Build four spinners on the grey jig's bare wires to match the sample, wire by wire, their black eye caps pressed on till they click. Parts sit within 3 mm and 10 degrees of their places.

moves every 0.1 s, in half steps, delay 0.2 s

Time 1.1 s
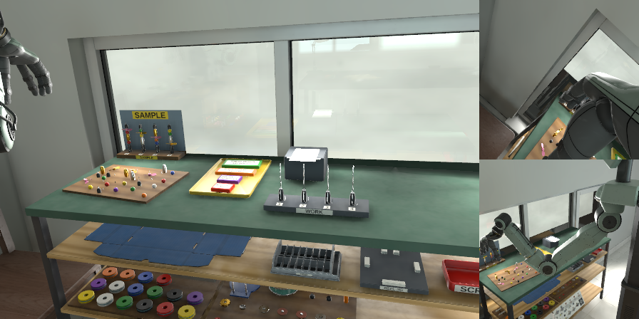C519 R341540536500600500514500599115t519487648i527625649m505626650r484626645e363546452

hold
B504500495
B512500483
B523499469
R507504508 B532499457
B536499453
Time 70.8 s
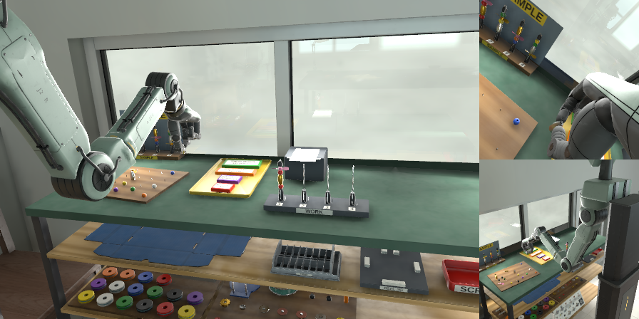C519 R456591545501600506528494596000t522542629i525568631m508553578r486550569e418570439

R582478442
R581478441
R580476442
R582476442
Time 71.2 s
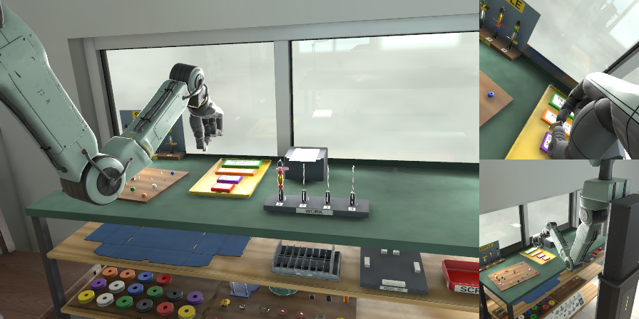C519 R474586531501600506527494596000t522542629i525568631m508553578r486550569e425570436

R581478441
R581480441
R582486442
R584492441
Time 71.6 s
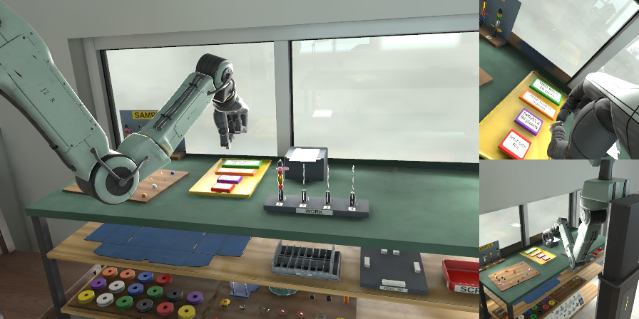C519 R493581518501600506528494596000t522542629i525568631m508553578r486550569e434568434

R583494439
R583496439
R583496439
R583498439
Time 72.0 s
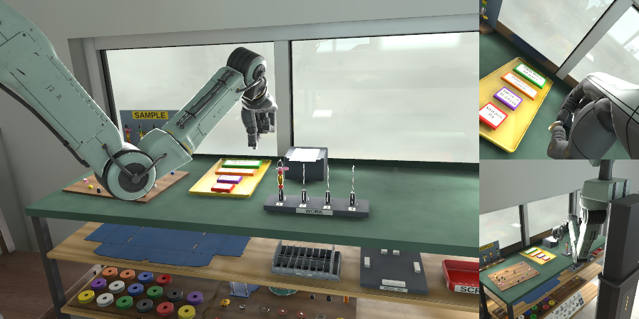C519 R511579505501600506527494596000t522542629i525568631m508553578r486550569e444564430

R578500443
R572500449
R556504461
R534506475
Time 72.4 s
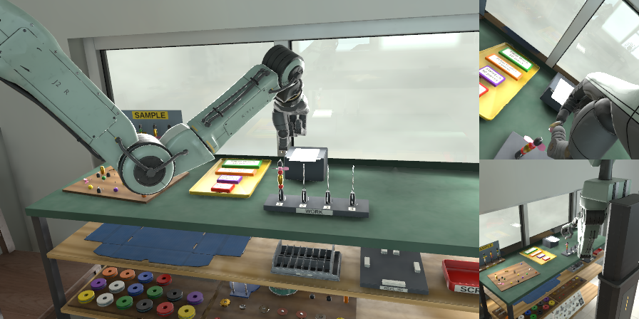C519 R529579491501600505527495596000t522542629i525568631m508553578r486550569e455559427

R516504488
hold
hold
hold
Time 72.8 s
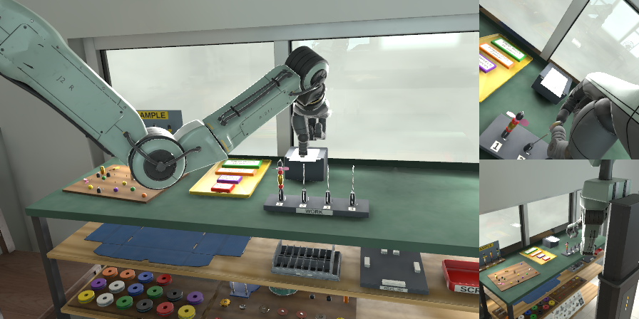C519 R536580486501600505528495596000t522542629i525568631m508553578r486550569e458558425

R500510500
R499520499
R499520499
R500516500
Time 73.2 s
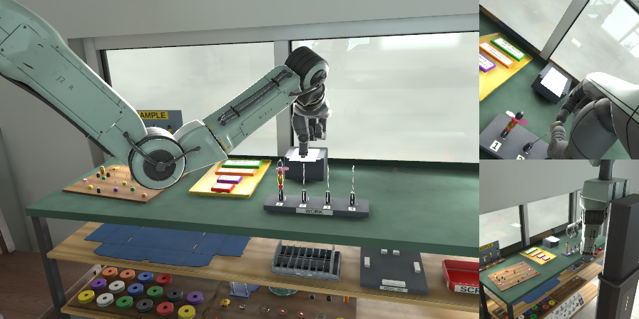C519 R536582486501600505528495596000t522542629i525568631m508553578r486550569e457558425

R500512500
R500514500
R500526500
R500540500
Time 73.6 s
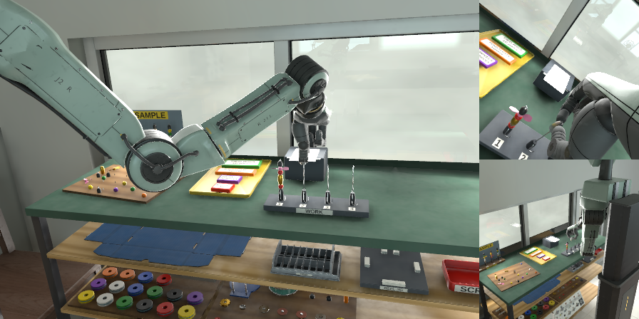C519 R536585486501600505528495596000t522542629i525568631m508553578r486550569e456559425

R500546500
R500546500
R499546499
R499542499
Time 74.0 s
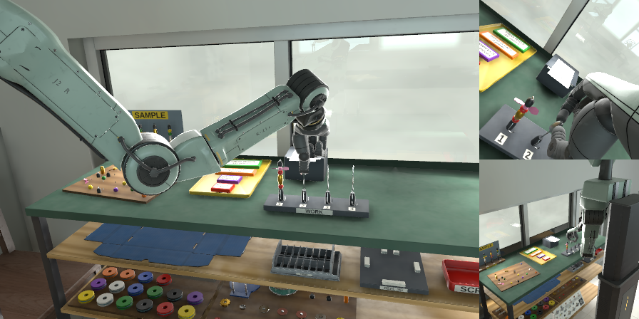C519 R536594486501600505528495596000t522542629i525568631m508553578r486550569e454560424

R500528500
R500512500i500497499
Rt500501500i500499500
Rt500499500i500501500
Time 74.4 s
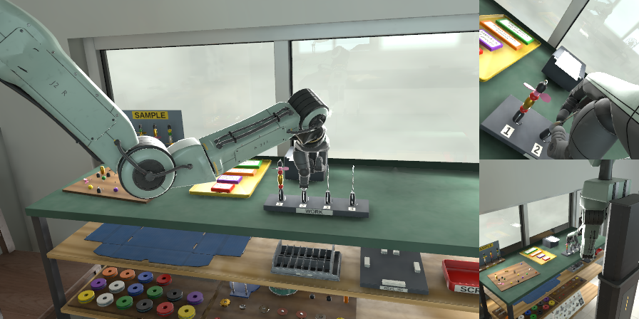C519 R536602486501600505528495596000t522542629i525568631m508553578r486550569e453561424

hold
Rt500499500i500501500
R499500501t500499500i500501500
Rt500497500i500503500
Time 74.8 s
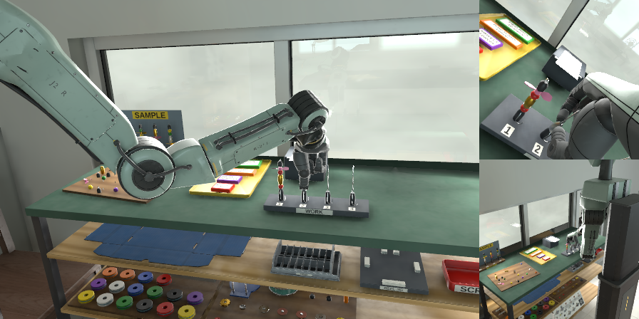C519 R536602486501600505528495596001t522541629i525569631m508553578r486550569e453561424

Rt500496500i500503500
Rt500497500i499504500m500500502r500499502
Rt501500500m500499506r500499505
Rt500501500m500500507r500499507
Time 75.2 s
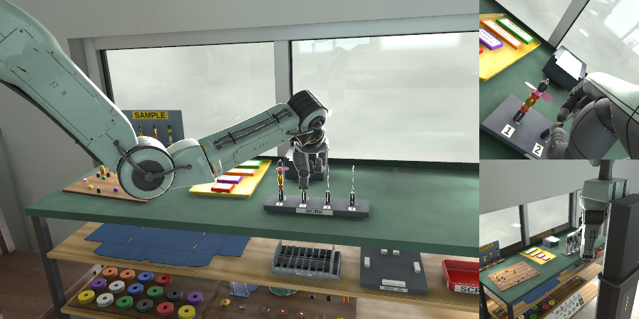C519 R536602486501600505528495596007t522537629i524573631m508553578r486550570e453561424

Rm500500507r500499507
Rm500500506
Rm500500503r500500503
Ri500500499m500500502
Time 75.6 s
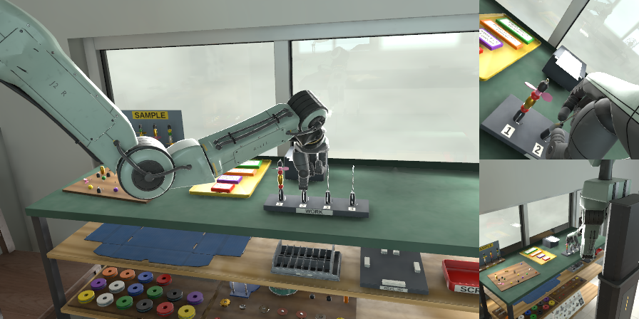C519 R536602486501600505528495596006t522538629i524574631m508553586r486549577e453561424

R500496500m500500501r500500501
R500482500
R500462500
R500440500
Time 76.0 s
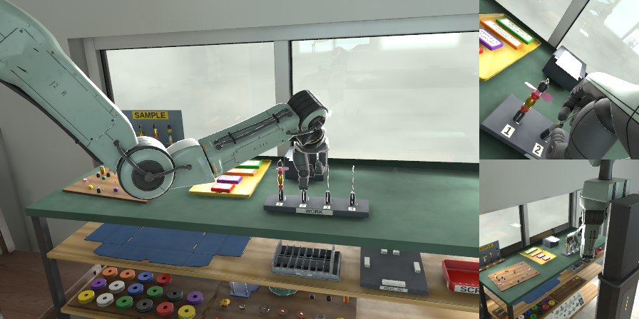C519 R536601486501600505528495596006t522538629i524575630m508552589r486549579e453561424

R497424500
R487430504500502500500
R471446510
R441466518500504500500
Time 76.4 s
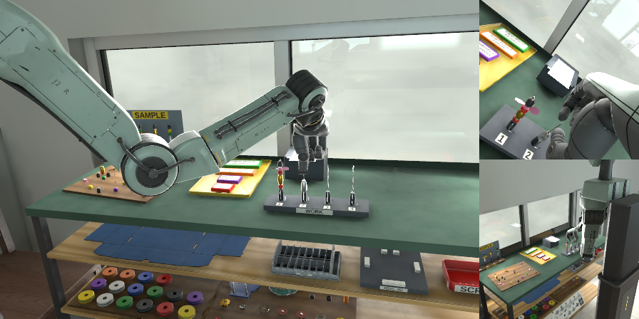C519 R536587486502600506528494596006t522538629i524575630m508552589r486548579e455560425

R414482526500506500500
R402494532499506501500
R399502531500506503500
R401506530500508503500
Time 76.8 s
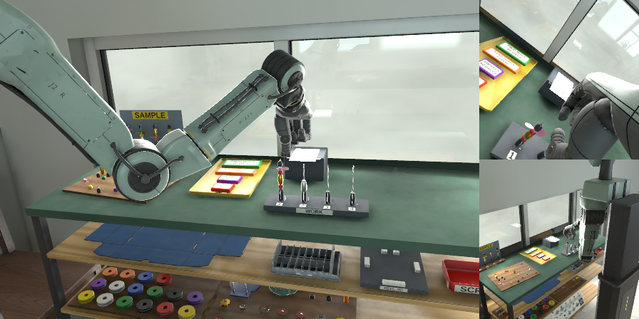C519 R521581491503600506532494595006t522538629i524575630m508552589r486548579e444566425

R401510530500508500500
R402512532500506500500
R401514530500506503500
R401514530500508503500
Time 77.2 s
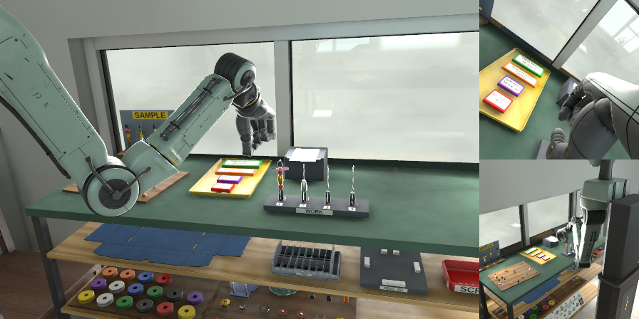C519 R499582498503600505537494593006t522538629i524575630m508552589r486548579e428572424

R403514530500508500500
R403516530500506500500
R401516530501506501500
R401516530501506501500
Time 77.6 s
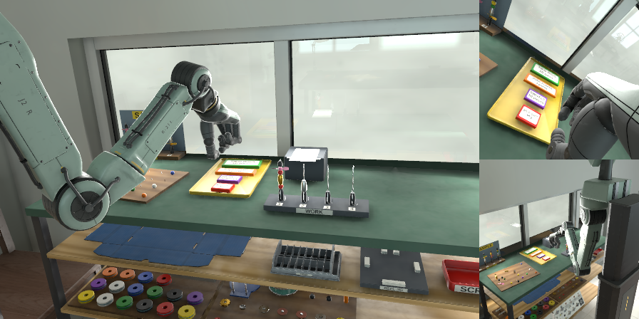C519 R477585505503600505543494590006t522538629i524575630m508552589r486548579e414576420

R402516529501508501500
R402516529500508503500
R403516530499506501500
R403516530500506500500
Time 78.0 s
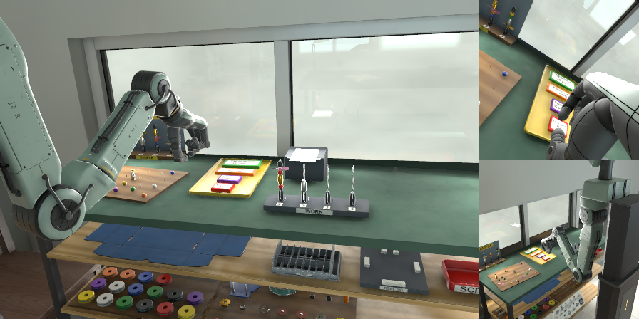C519 R454589511503600505549494587006t522538629i524575630m508552589r486548579e406577415

R403516530501506501500
R402516529501506501500
R401516530501508501500
R402516532499508501500
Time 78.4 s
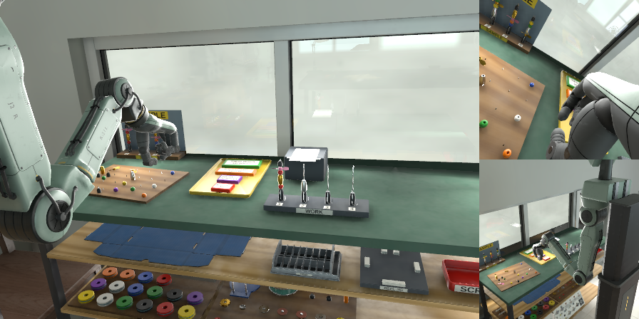C519 R433592518504600505553494585006t522538629i524575630m508552589r486548579e402577413

R402516532499506501500
R403516530501506501500
R403516530501506501500
R402516529499506501500
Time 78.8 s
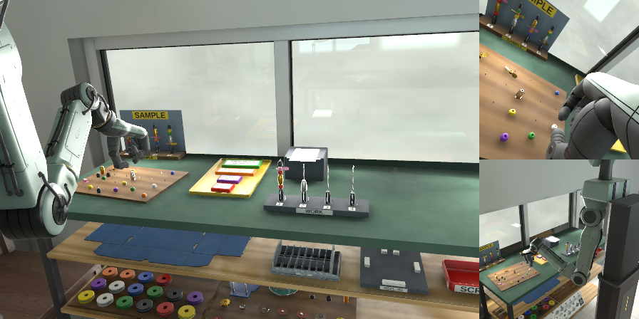C519 R410596525504600504558494581006t522538629i524575630m508552589r486548579e399577418

R403516530499508501500
R408520529500506503500
R418524525501504501500
R447528516
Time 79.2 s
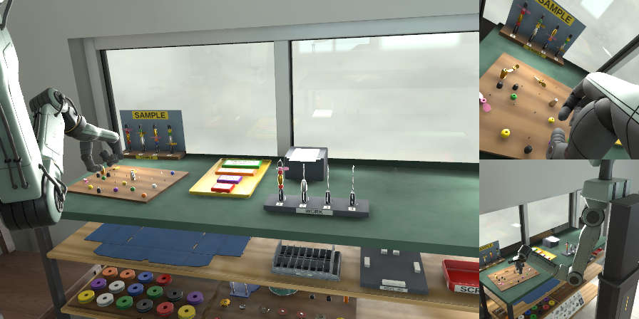C519 R386600532504600504563494577006t522538629i524575630m508552589r486548579e393575427

R474530507
R491518502500500503500
hold
hold
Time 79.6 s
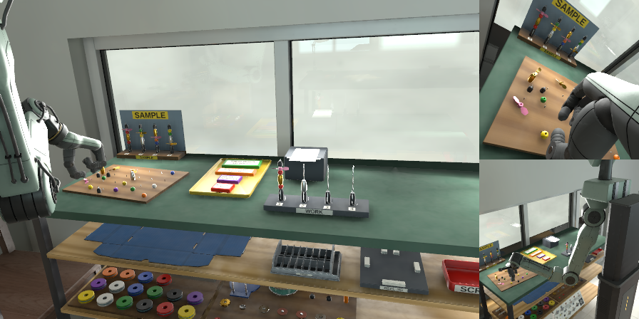C519 R378606535505600504564494576006t522538629i524575630m508552589r486548579e391574429

R500522500
R500542503
R501540501
R500526500501500501500
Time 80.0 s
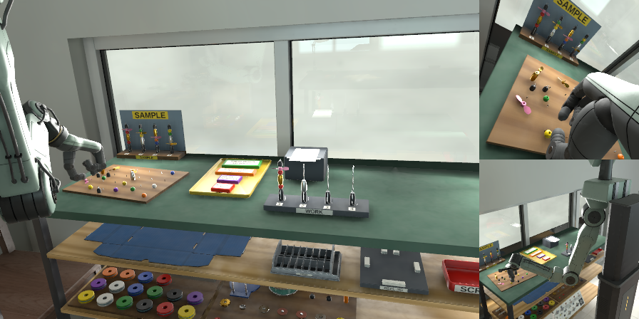C519 R378609535504600504564495576006t522538629i524575630m508552589r486548579e391574429

R500516500
R500508500
hold
hold
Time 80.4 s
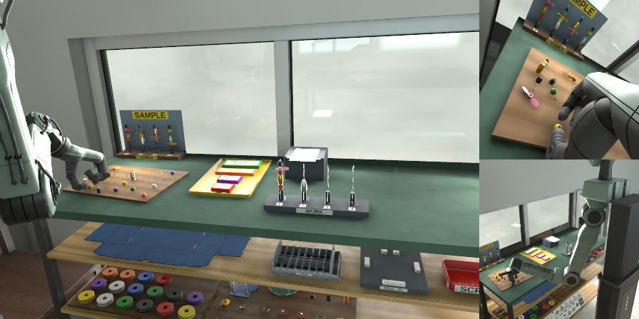C519 R378615535503600504564495576006t522538629i524575630m508552589r486548579e391575428

Rt500501500i500499500
Rt500505500i500495500
hold
Ri501495500
Rt500503500i501495500
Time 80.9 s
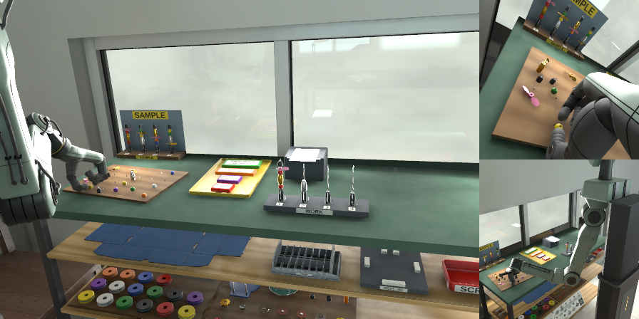C519 R378615535503600505564495576002t522541629i524572630m508552589r486548579e391575428

Rt500498500i500499500
Rt500501498i500498498m500500499r500500498
Rm500500496r500500496
Rt501503499i501497499
